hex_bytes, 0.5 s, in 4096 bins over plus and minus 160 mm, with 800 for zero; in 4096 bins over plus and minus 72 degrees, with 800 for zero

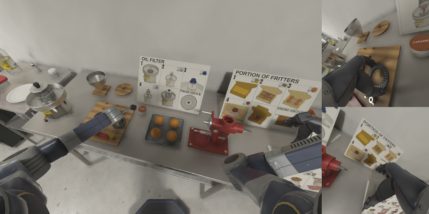R 476 454 246, 0 100 0, 42 0 91, 96, tips 15 -12 123, 21 106 124, 4 106 125, -13 107 122, -28 104 102. L -251 681 459, 0 100 0, 51 0 -86, 75, tips 15 -2 125, 24 -93 126, 6 -93 125, -10 -40 62, -21 -40 56. Base. Head 0 50. Camera 1525, 0 77 64, 100 0 0

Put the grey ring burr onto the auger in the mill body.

8048038018008008000008008008008008008008008008008008008008008008008068067017EA80F8005E28008008008008008008008008008027F87C87F77ED7D1800800800800800
